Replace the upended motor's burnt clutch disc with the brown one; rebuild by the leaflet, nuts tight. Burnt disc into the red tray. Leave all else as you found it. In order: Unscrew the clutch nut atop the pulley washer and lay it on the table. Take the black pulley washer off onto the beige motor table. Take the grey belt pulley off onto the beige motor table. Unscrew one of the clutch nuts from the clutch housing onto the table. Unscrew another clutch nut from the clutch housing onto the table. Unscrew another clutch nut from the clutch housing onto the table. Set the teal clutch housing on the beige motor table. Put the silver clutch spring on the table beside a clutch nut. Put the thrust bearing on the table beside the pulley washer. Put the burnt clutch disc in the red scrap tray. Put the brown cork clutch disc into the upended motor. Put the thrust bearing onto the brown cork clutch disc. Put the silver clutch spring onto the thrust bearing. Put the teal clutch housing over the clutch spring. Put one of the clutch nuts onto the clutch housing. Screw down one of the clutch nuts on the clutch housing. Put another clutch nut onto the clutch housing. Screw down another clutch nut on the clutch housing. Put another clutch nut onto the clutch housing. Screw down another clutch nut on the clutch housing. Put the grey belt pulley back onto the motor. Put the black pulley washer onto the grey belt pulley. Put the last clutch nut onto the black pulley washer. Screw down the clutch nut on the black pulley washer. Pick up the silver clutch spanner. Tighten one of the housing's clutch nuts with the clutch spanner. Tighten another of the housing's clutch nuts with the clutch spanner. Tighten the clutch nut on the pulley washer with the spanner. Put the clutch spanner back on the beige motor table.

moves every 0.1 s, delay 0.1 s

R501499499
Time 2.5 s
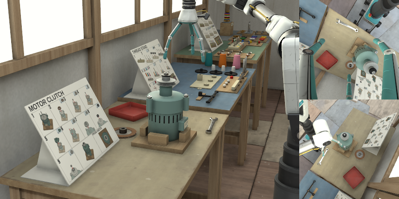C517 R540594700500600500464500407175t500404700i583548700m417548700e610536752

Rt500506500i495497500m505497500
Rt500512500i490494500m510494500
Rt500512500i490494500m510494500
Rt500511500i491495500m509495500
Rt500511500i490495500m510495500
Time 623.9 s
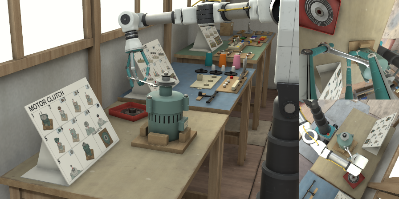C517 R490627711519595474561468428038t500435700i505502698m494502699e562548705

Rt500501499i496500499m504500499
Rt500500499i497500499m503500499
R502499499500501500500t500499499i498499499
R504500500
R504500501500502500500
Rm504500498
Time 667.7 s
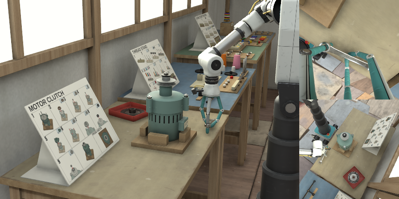C517 R568674702500600500526500597040t500432699i502501699m492495693e632546729

Ri502501499m498501499
Ri502501500m497502500
Ri503502500m497503500
Ri504502501m497503501
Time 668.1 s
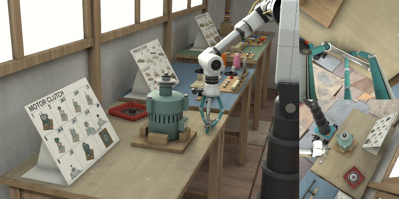C517 R568674702500600500526500597046t500431699i506504698m488498693e632546729

Ri504502500m496504501
Ri504503501m495504502
Rt500501500i504503501m495503501
Ri504503501m495504502
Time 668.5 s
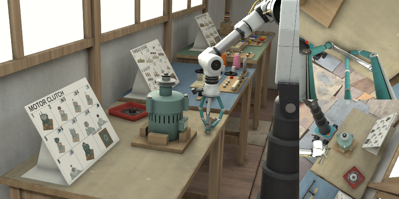C517 R568674702500600500526500597053t500431699i511506699m483502694e632546729

Ri503502500m497506502
Ri503501500
Ri503501500m498503501
R501498499t500521500i526515500m480516503
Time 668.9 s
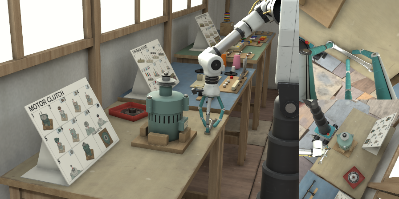C517 R568674702500600500526500597060t500432699i515509700m478508697e632546729

R501494499t500515500i530517499m476518502
R501489499t500506500i529517499m476517501
R501484499t500489500i520511499m482511500
R501480498t500489500i512507500m488507500
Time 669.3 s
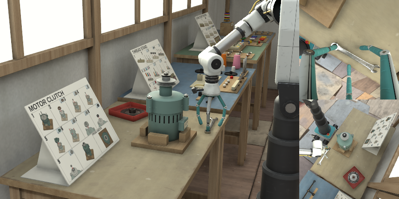C517 R568673702500600500526500597092t500446699i544526700m455526699e633545729

R500472498t500493500
R500463499
R500455499
R501452499
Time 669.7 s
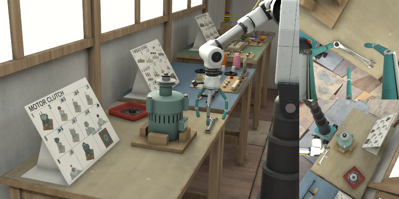C517 R568664702500600500526500597117t500435700i556532700m443532699e638542729

R501452498
R501453498
R501461498
R500470499
